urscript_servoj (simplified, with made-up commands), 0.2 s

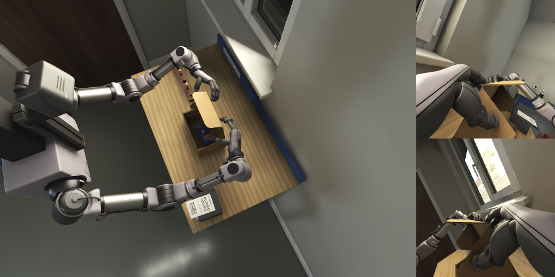R joints 49 9 65 92 -88 -4, 630 -87 1015, -42 85 -33, 78 52 35, 69, tips 14 4 124, 24 88 125, 5 89 125, -14 88 121, -36 87 110. L joints 50 8 64 91 -88 -4, 631 74 1015, -42 -84 -33, -77 53 -35, 68, tips 14 -5 125, 24 -88 126, 5 -88 125, -14 -88 122, -37 -88 109. Torso joints 363. Base. Camera 456 -486 2026, 11 34 -93, 93 -38 -3
right: servoj([0.8584, 0.1572, 1.1293, 1.6122, -1.5355, -0.0706])
right: rq_move(71)
right: set_thumb([0.014, 0.004, 0.124])
right: set_index([0.024, 0.088, 0.125])
right: set_middle([0.005, 0.089, 0.125])
right: set_ring([-0.014, 0.088, 0.121])
right: set_little([-0.036, 0.087, 0.110])
left: servoj([0.8652, 0.1309, 1.1226, 1.5887, -1.5327, -0.0750])
left: rq_move(73)
left: set_thumb([0.014, -0.005, 0.125])
left: set_index([0.024, -0.088, 0.126])
left: set_middle([0.005, -0.088, 0.125])
left: set_ring([-0.014, -0.088, 0.122])
left: set_little([-0.037, -0.088, 0.109])
set_torso([0.363])
set_base([0.000, 0.000, 0.0000])

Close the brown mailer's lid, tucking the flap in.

right: servoj([0.7690, 0.1682, 1.2707, 1.6471, -1.5216, -0.2110])
right: rq_move(75)
right: set_thumb([0.016, 0.006, 0.125])
right: set_index([0.025, 0.088, 0.125])
right: set_ring([-0.014, 0.087, 0.121])
right: set_little([-0.037, 0.088, 0.110])
left: servoj([0.7756, 0.1384, 1.2672, 1.6165, -1.5223, -0.2089])
left: rq_move(76)
left: set_thumb([0.016, -0.006, 0.125])
left: set_ring([-0.014, -0.087, 0.122])
left: set_little([-0.037, -0.088, 0.110])
